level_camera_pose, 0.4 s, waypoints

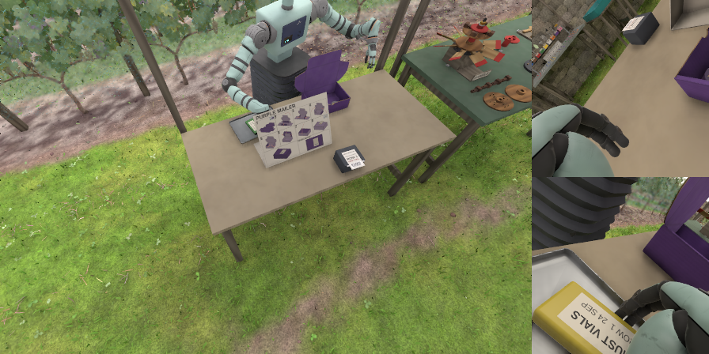R 0 1166 1137, -12 98 17, 81 0 59, 51, tips 13 7 104, 18 71 105, 3 72 105. L 595 990 1419, 0 100 0, -16 0 99, 40, tips 13 -13 104, 18 -65 105, 3 -65 105. Base. Camera 1964, -3 85 53, 100 3 0
R500791534488598517581500559051t500500500i500500500m500500500 L649748605500600500484500599040t500500500i500500500m500500500 B500500500

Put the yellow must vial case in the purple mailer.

R501783535488598517581500559034t500506500i500496500m500497500
